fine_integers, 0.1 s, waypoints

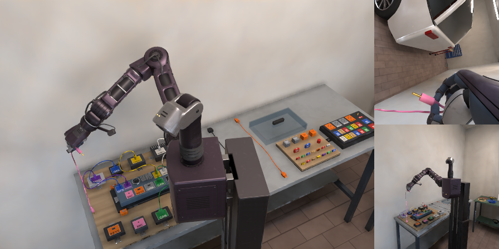R 471 -264 428, 41 -30 -86, 69 72 7, 0, tips 14 31 90, 17 45 92, 5 38 53, -8 36 47, -18 35 43. Base. Camera 77 678 1311, -2 -76 -65, -100 8 -6
47122,-26417,42849,10000,24231,-1743,0,1415,3057,9006,1664,4534,9189,528,3756,5251,-850,3605,4697,-1833,3514,4264,0,0,0

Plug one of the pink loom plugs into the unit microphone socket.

48763,-33910,38691,9895,23077,-2185,0,1586,3592,8780,1710,3998,8879,527,3735,5310,-799,3481,4713,-1779,3436,4327,58,14,-1
